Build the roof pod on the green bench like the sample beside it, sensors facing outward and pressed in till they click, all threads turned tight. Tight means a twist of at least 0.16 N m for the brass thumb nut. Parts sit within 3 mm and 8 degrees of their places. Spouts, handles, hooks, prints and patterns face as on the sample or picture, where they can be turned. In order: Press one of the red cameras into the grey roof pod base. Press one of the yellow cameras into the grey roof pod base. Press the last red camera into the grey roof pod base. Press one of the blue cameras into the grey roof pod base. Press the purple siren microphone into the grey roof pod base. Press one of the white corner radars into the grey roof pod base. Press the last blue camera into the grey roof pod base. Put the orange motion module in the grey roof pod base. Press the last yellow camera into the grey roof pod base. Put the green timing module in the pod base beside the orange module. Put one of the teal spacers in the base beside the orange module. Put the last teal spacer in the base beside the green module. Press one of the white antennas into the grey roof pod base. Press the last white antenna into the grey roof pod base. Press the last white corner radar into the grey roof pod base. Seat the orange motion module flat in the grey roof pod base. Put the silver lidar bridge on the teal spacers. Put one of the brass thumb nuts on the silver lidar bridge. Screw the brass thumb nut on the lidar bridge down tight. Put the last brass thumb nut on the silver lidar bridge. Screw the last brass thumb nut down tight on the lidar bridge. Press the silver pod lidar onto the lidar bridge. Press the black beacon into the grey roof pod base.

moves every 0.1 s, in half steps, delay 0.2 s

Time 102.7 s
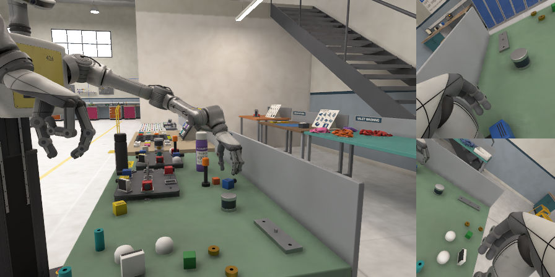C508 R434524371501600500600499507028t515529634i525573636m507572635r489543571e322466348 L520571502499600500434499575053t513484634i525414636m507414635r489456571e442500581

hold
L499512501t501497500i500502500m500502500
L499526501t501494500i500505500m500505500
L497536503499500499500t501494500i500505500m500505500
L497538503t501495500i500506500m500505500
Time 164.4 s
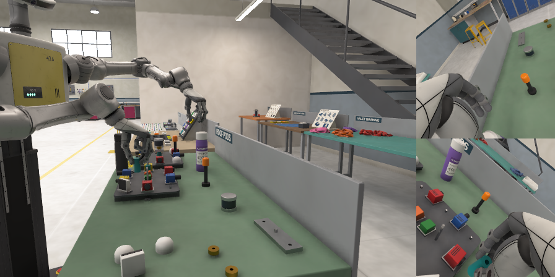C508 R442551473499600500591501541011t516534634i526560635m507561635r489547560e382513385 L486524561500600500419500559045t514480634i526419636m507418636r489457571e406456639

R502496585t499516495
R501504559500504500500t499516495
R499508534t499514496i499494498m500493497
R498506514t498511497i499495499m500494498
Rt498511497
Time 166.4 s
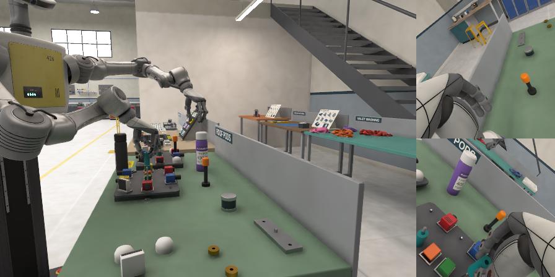C508 R443552496501600499593499537012t516533634i526561636m506561635r489547560e391519403 L486524561500600500419500559045t514480634i526419636m507418636r489457571e406456639

R499514499t497512497
R496514499t497512496e499502499
R496516499t497512496
R499518499t497511496
R499522499t497511497
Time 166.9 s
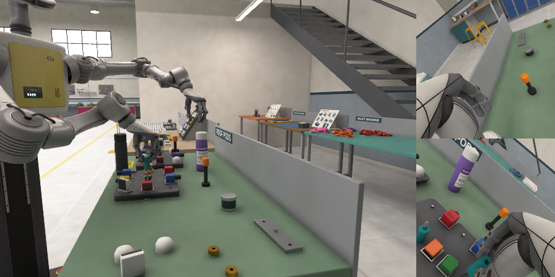C508 R443557495502600499593499537012t516533634i526561636m506562635r489547560e390521403 L486524561500600500419500559045t514480634i526419636m507418636r489457571e406456639

R497528497t497511497
R496536499t497511497
R499542499t497512497
R497546500t496512497
R499536499t496512497
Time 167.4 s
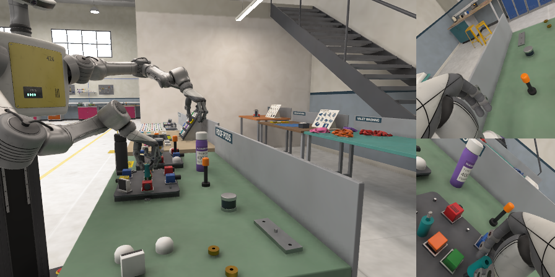C508 R443566495501600499593499537012t516533634i526560636m506561635r489547560e386526404 L486524561500600500419500559045t514480634i526419636m507418636r489457571e406456639

R499520499t496511497
R497508497t496512496
Rt496512496
Rt496511497
Rt496511497
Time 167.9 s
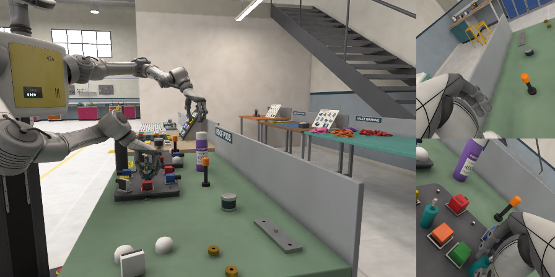C508 R443572495502600499593499537012t516533634i526561636m506561635r489547560e384528404 L486524561500600500419500559045t514480634i526419636m507418636r489457571e406456639

Rt496511497
Rt498506499i500497499m500497499
Rt500501500i500500501m500499500
Rt500499500i500501500m500501500
hold
Rt500499499i500501499m500501499
R499498499i500501500m500501500
Rt499495500i500506500m500506500
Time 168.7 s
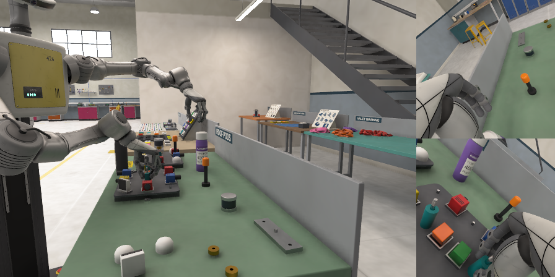C508 R443572495502600499593499537015t515532634i526562636m506563635r489547560e384528404 L486524561500600500419500559045t514480634i526419636m507418636r489457571e406456639

R499494499t500498500i499505500r500499502
R498482496t499495500i499508499m500507500r500498505e510486495
R500466492t499494500i500510500m500508500r500497507e512478489
R499440483t498491500i500511500m500510500r500498507e516470482
R501428466t498490500i500511500m500511500r500499505e512462468
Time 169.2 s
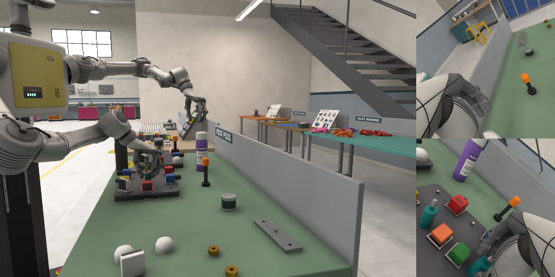C508 R443570495502600499593499537027t515527634i525570635m506571635r489545564e385526403 L486524561500600500419500559045t514480634i526419636m507418636r489457571e406456639

R505444435500502500500t498489500i500511500m500511500r500500503e495460445
R506470409t498490500i500510500m500510500r500500502e473464428
R507492393500502500500t499494500e457470422
R508506389500504500500t500498500e449474425
R507514391t500501500e447474431
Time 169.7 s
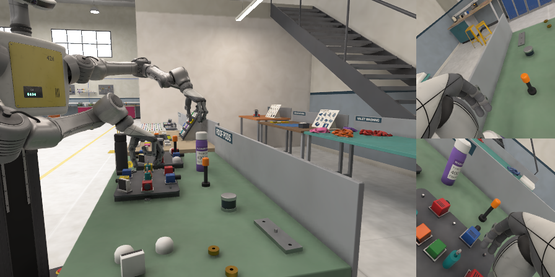C508 R444557482502600499593498536057t512513634i525586635m506586635r489544570e384518392 L486524561500600500419500559045t514480634i526419636m507418636r489457571e406456639

R508514392501502501500t500502500
R509514390
R508514389500504500500
R508514389
R508514389
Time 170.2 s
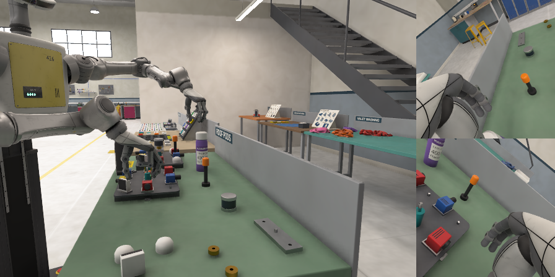C508 R447561453501600500594499534061t512512634i525589635m506589635r489544571e369511372 L486524561500600500419500559045t514480634i526419636m507418636r489457571e406456639

R509514390500502500500e462456461
R509514390500504500500e466458467
R509512390500504500500
R507514391
R507514391500502500500
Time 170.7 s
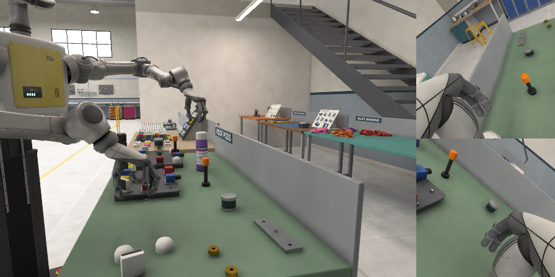C508 R451565420501600500595499531061t512512634i525589635m506589635r489544571e354499359 L486524560500600500419500559045t514480634i526419636m507418636r489457571e406455639

R508516395499504501500
R509518403
R507520417500502500500
R502518443
R500512467
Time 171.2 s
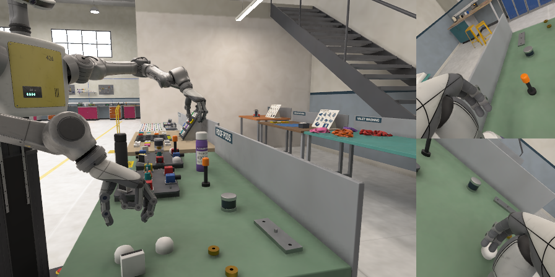C508 R453570392500600500596500529061t512512634i525589635m506589635r489544571e350491355 L486524560500600500419500559045t514480634i526419636m507418636r489457571e406456639

R498506487
hold
hold
R499498501
hold
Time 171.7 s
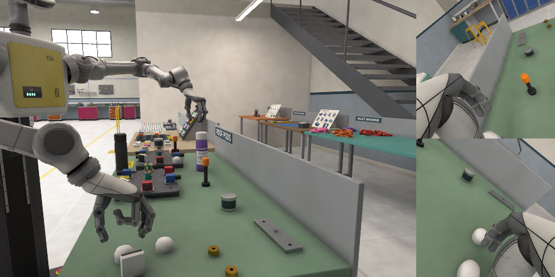C508 R454573386500600500596500529061t512512634i525589635m506589635r489544571e350491355 L486524560500600500419500559045t514480634i526419636m507418636r489457571e406455639

hold
R499498501
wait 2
R497514503t500501500i500499500
R497530503t501504500i500496500m500496500
R496540502t501505500i500495500
R499540501t501505500i500495500m500495500
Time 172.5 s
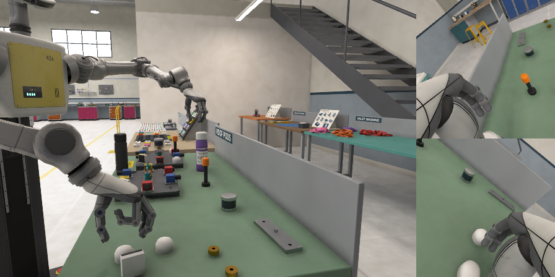C508 R454574386500600500596500529060t512512634i525589635m506589635r489544571e350492356 L486524560500600500419500559045t514480634i526419636m507418636r489457571e406455639

R497530500t501504500i500495500m500496500
R497518500t501504500i500495500m501495500
R497508500t501504500i500495500m501496500
Ri500495500m500496500
Rt501503500i500495500m500496500
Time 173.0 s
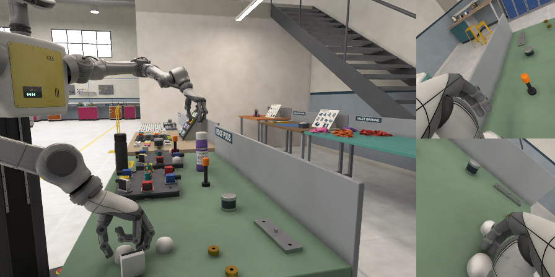C508 R454583386500600500596500529046t513519634i525581635m507582635r489544571e351498358 L486524560500600500419500559045t514480634i526419636m507418636r489457571e406455639

Rt501503500i500495500m500496500
Rt501504500i500495500m500496500
Rt500500501i500495500m500496500
Rt500499500i500500499m500495500
Rt500505499i500498499m500499500
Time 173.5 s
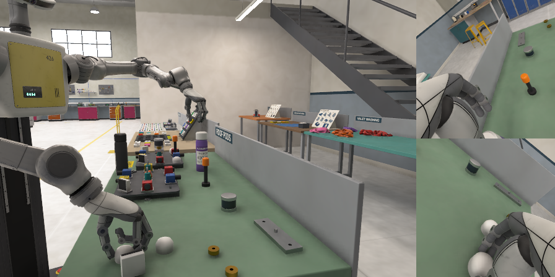C508 R454583387500600500596500529036t514523634i525574636m507576635r489544571e351498358 L486524560500600500419500559045t514480634i526419636m507418636r489457571e406455639

Rt501515497i499495499m500497499r500500498
Rt502517497i499493499m500496498r500500497
Rt501514497r500500497
Rt501514497i499491498m499493498r500500497
R500496500t501517496i499490497m499492497r500500497
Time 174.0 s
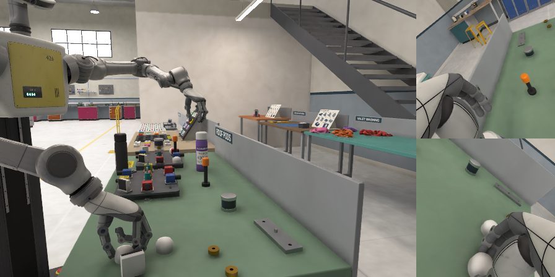C508 R454583387500600500596500529033t514525634i525572635m507574635r489544569e351498358 L486524560500600500419500559045t514480634i526419636m507418636r489457571e406456639

R500486503t501519495i499489497m499491497r500500497
R499474510t501520495m500491497r500501497
R502464534500502500500t502521495i498489497r500501497
R505460561t502521495i498488497m500490497r500501497e514502505
R509466583500502500500t502522495e525516514
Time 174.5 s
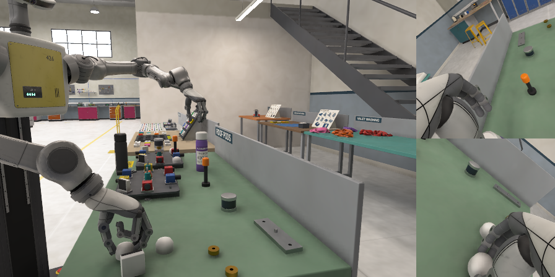C508 R454581387500600500596500529031t514525634i526572635m506574635r489544564e351497358 L486524560500600500419499559045t514480634i526419636m507418636r489457571e406456639

R511476596500502500500t502524493i498487496m500489496r500501498e531528522
R511482601500504500500t502526493i498486496e537534528
R511482601t502526493r500501499
R511482601500502500500t502526493
R513482603500502500500t502526493m499488496
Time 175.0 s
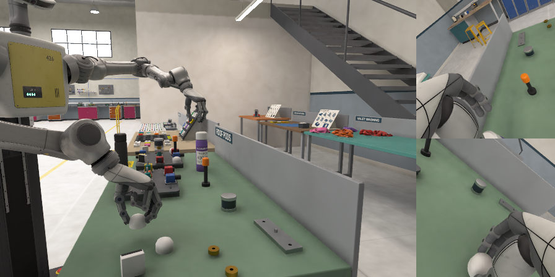C508 R457573409500600500597500526031t514525634i526571635m507573635r489546560e356502361 L486524560500600500419500559045t514480634i526419636m507418636r489457571e406456639

R513482603500502500500t502526493
R511482601500502500500t502526493
R511486601500502500500t502526493e554526554
R510488603501502499500t502526493e556524558
R510488603501504499500t502526492
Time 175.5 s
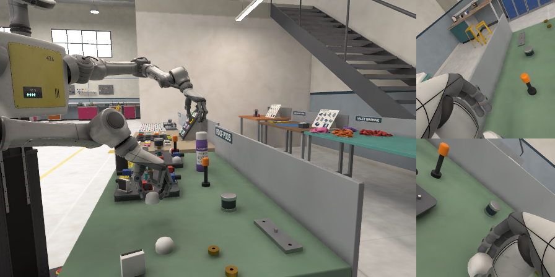C508 R461569440499600500597501524031t514526634i526571635m506573635r489546560e372512375 L486524560500600500419500559045t514480634i526419636m507418636r489457571e406456639

R510492603t502526492
R511494601500502500500t502526492
R511498599500502500500t502525492
R509504592500502500500t501525492e544516574
R507510582t501525492e538514569
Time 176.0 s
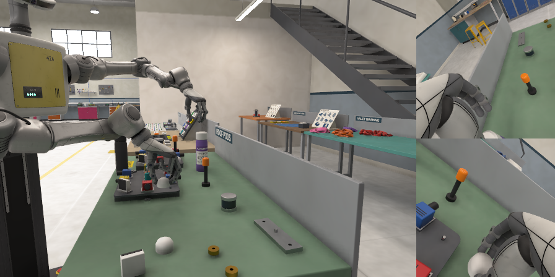C508 R464567465500600500598500521031t514526634i526571636m506573635r489546560e383518390 L486524561500600500419500559045t514480634i526419636m507418636r489457571e406456639

R505510558500502497500t501525493e524512551
R502510534t501525493
R501504514t501525493
R497502503t501525493
Rt501525493
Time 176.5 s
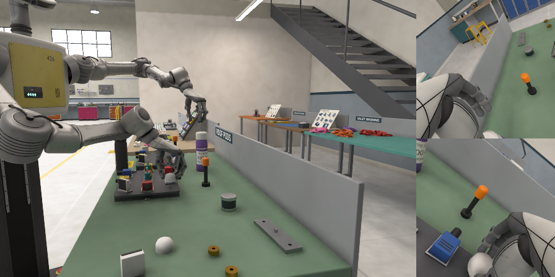C508 R466570484500600500598500520031t514526634i526571636m506573635r489546560e391522406 L486524561500600500419500559045t514480634i526419636m507418636r489457571e406456639

Rt501525493
Rt501525493
Rt501525493
R497496497t501525493
Rt501525493
Rt501525493
R497498497t501525493
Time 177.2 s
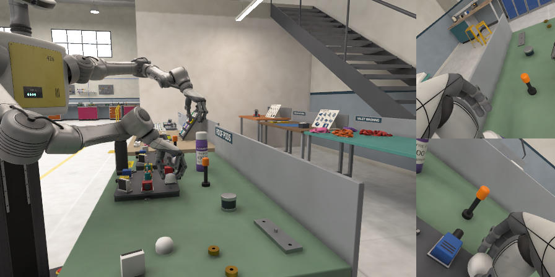C508 R466570484500600500598500520031t514525634i526571636m506573635r489546560e390522406 L486524561500600500419500559045t514480634i526419636m507418636r489457571e406456639

Rt501525493
Rt501525493
R497504497501500501500t501525493
R498516496504500504500t501525493
R498522496504500504500t501525493
R497520497t500525493
R497516500t500525493
R497514500t500525493
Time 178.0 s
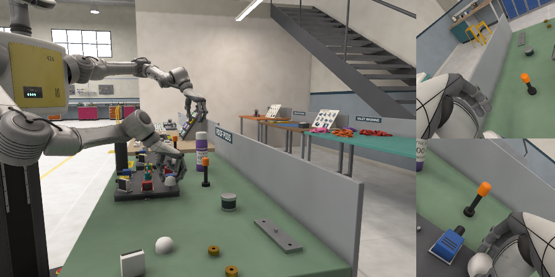C508 R466574484498600502598502520031t514525634i526571636m506573635r489546560e389524406 L486524561500600500419500559045t514480634i526419636m507418636r489457571e406456639

R499512499t500525493
Rt500525493
R497500497t500526493m500489496
Rt500526493
Rt500526493
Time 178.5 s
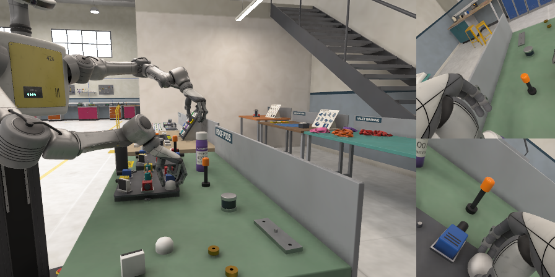C508 R466576484498600502598502520031t514525634i526571635m506573635r489546560e388525406 L486524561500600500419500559045t514480634i526419636m507418636r489457571e406456639

Rt502537487i497480493m499484493
R497502497t503542483i497478491m499481491
R497506497t503544482i497475491m499479491
R497512497t503544482
R497518497t503544482
R497524497t503544482
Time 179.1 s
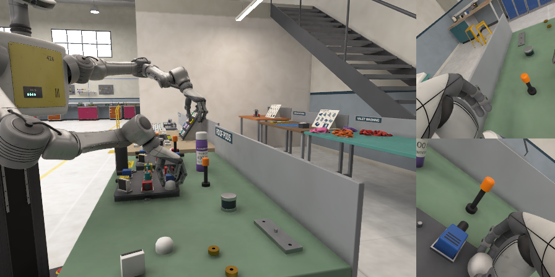C508 R466576484498600502598501520029t514526634i528569635m506572635r489546560e388525406 L486524561500600500419500559045t514480634i526419636m507418636r489457571e406456639

R496530499t505544481i494478492
R496536499t506545481
R497536497t506545481
R496536496t506545482
Rt506545482
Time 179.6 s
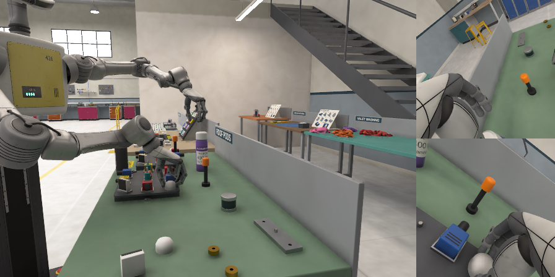C508 R466577484499600502598501520030t514525634i526570635m506571634r489546560e388526407 L485524561500600500419500559045t514480634i526419636m507418636r489457571e406456639

Rt506545482
Rt506545482
R496530496t506545482
R496518496t506545482
R496506496t506545482
R496496496500502500500t506545482e501494496
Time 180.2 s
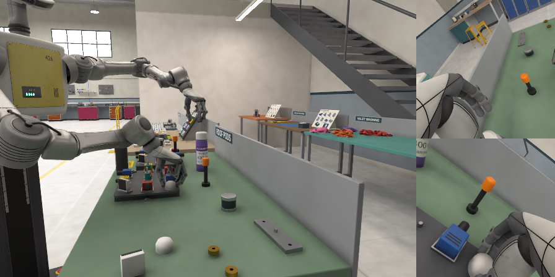C508 R466577484498600502598501520030t514525634i525570635m506571634r489546560e388525407 L486524561500600500419500559045t514480634i526419636m507418636r489457571e406456639

R496492496t506545482
Rt505544481
Rt505544482i497477491
Rt505544482m500479491
Rt505543482
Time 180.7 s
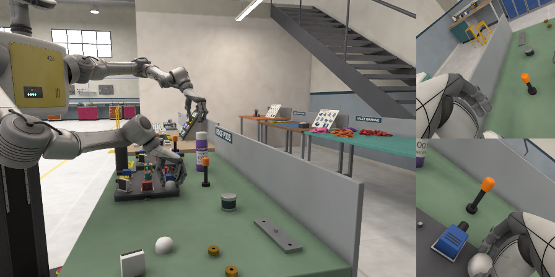C508 R466576484498600502598502520029t515526634i525570636m506572635r489546560e389525406 L486524561500600500419500559045t514480634i526419636m507418636r489457571e406456639

Rt502523494i498488497m500489496
R499496499t500499500i499500500m499500500
R499498499i499501500
Rm499500500
Rt500501500i500501500m500500499
Rt500500499m500501500
Rt499496499i500505499m500505499r500500501
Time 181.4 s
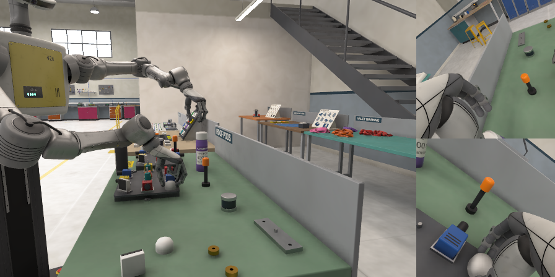C508 R466576484498600502598501519034t514523634i526573636m506574636r489546560e388525406 L486524561500600500419500559045t514480634i526419636m507418636r489457571e406455639

R497494497t499495499i499510499m501509500r500498505
R497484500t499493500i499512499m501510500r500499506
R497470500t499496500i500507500r500499506
R499446499t500499500m500502500r500499506
R499426499
R499420499r500499503
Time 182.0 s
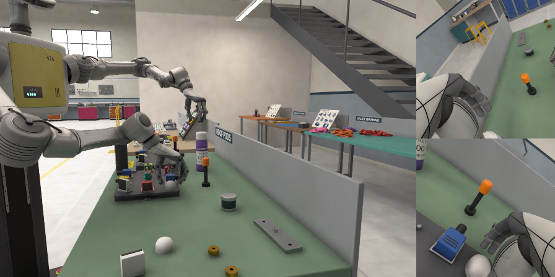C508 R466573484498600502598501519052t513516634i525585635m507585635r489545566e389524406 L486524560500600500419500559045t514480634i526419636m507418636r489457571e406455639

R496426499e525462490
R496446499
R499466499
hold
hold
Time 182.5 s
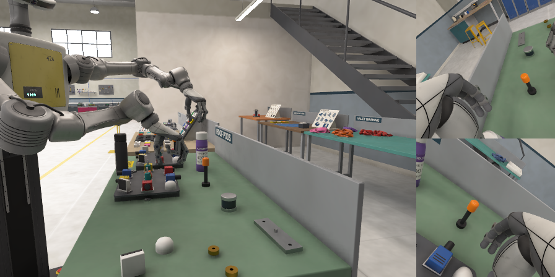C508 R466554484498600502598501519052t513517634i526585635m506585635r489543571e394515403 L486524561500600500419500559045t514480634i526419636m507418636r489457571e406456639

hold
hold
B500497504
B501491515
B502484529
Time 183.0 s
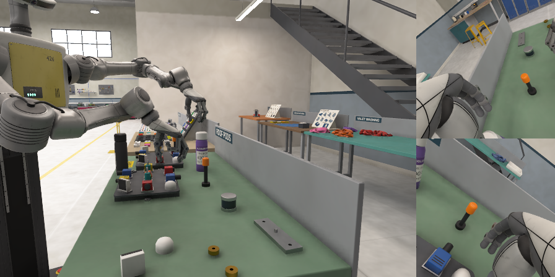C508 R466554484498600502598501520052t513517634i526585635m506585635r489543571e395515403 L486524561500600500419500559045t514480634i526419636m507418636r489457571e405456639

B504477542
B505470553
B505465563
B506461569
B507459573
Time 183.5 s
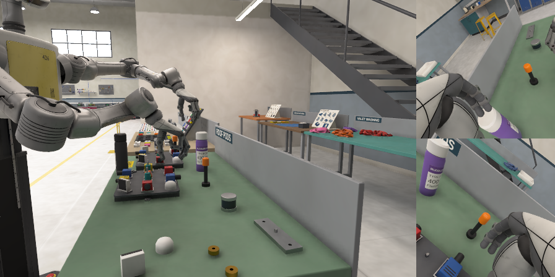C508 R467554494498600502594501533052t513517634i526585635m506585635r489543571e406515403 L475524573500600500412500547045t514480634i526419636m507418636r489457571e388456639

B507459575
B507460573
B507462569
B506466562
B505471553
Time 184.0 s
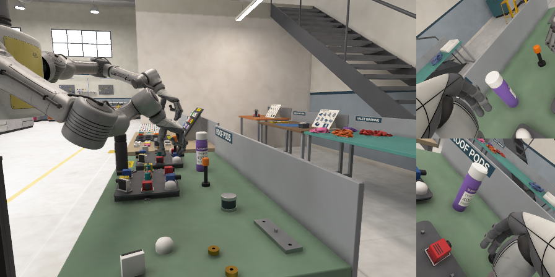C508 R464554513497600501582501558052t513517634i526585635m506585635r489543571e429515408 L451524591500600500402500521045t514480634i526419636m507418636r489457571e349456631

B503477541
B502484529
B501492515
hold
R499498499
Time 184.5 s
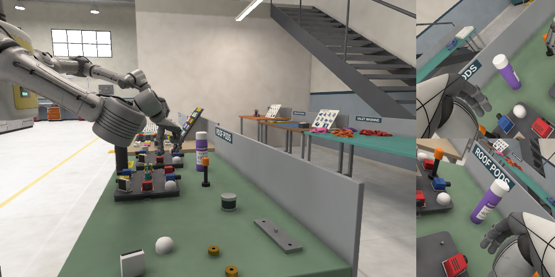C508 R460554523497600501571501570052t513517634i526585635m506585635r489543571e444515416 L434524598500600500400500505045t514480634i526419636m507418636r489457571e325456620

hold
hold
hold
hold
hold
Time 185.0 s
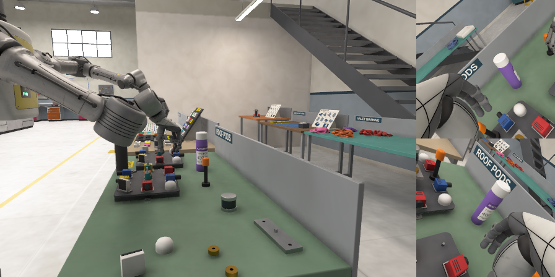C508 R459554523497600501571501570052t513517634i526585635m506585635r489543571e445515416 L434524598500600500400500505045t514480634i526419636m507418636r489457571e324456619

hold
R499494486500496500500t500498500i500502500m500502500
R501490469500492500500t499495500i500505500m500505500
R505488443500486500500
R508488419500478500500
R509492400500472500500
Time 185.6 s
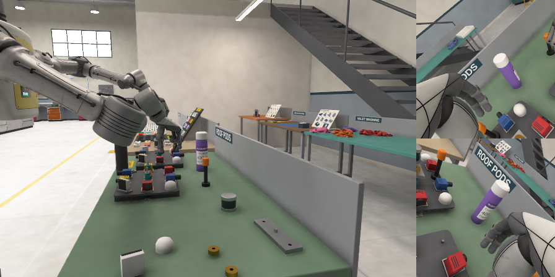C508 R460553520497600501569502572056t513515634i526587635m506587635r489543571e445514413 L434524598500600500400500505045t514480634i526419636m507418636r489457571e324456619

R510498393500470500500e498464383
R511504389500470500500e492458383
R511506389500470500500e484454386
R511506389500470500500e478448392
R511508389500470500500
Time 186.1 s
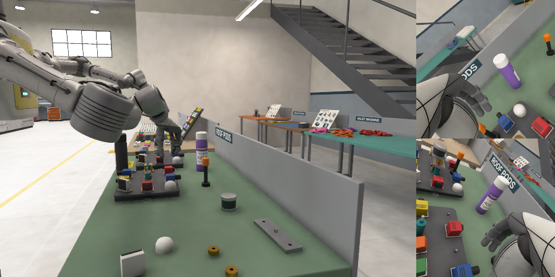C508 R463552492499600500547501588061t512512634i526590635m506590635r489543571e444504378 L434524598500600500400500505045t514480634i526419636m507418636r489457571e324456619

R511510389501470501500
R511512389500470503500
R511514389499468501500
R512516390500470500500
R512516390500470500500
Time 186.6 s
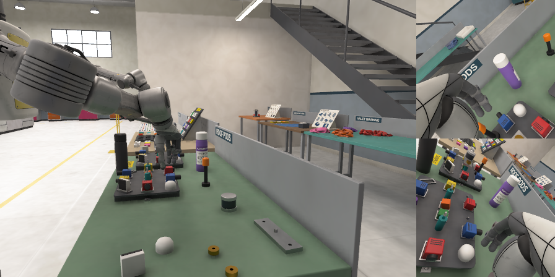C508 R466555463499600500521500598061t512512634i526590635m506590635r489543571e436487354 L434524598500600500400500505045t514480634i526419636m507418636r489457571e324456619

R512518390500470500500
R512520390500470500500
R511520392499470501500
R510522393499470501500
R511522395500470500500
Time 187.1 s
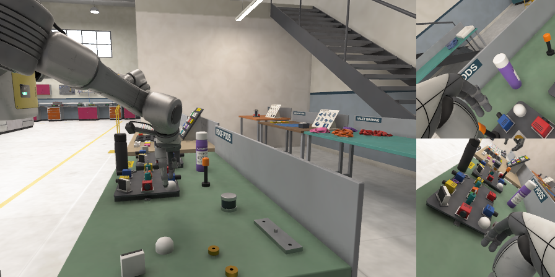C508 R470560434500600500493500600061t512512634i526590635m506590635r489543571e428475342 L434524598500600500400500505045t514480634i526419636m507418636r489457571e324456619

R510526393500470500500
R510528393499470501500
R509532403499472501500e496514499
R508534416499476499500e500514503
R505528440497484500500e503518505
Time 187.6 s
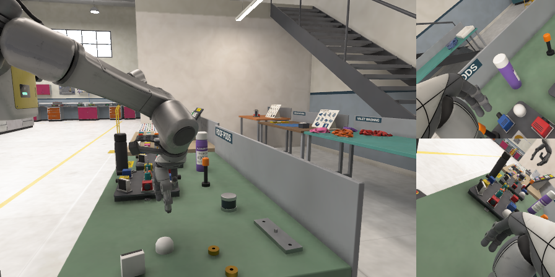C508 R472566408500600501468499595061t512512634i526590635m506590635r489543571e423476337 L434524598500600500400500505045t514480634i526419636m507418636r489457571e324456619

R502520464499490501500e509512508
R501510484e507506507
Re504504504
hold
hold
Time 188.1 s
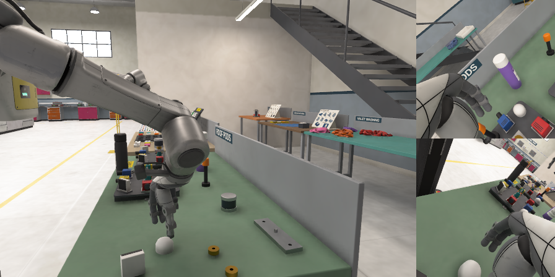C508 R474573394500600501456499590061t512512634i526590635m506590635r489543571e423479338 L434524598500600500400500505045t514480634i526419636m507418636r489457571e324456619

hold
hold
R499498501
R497498503
hold
hold
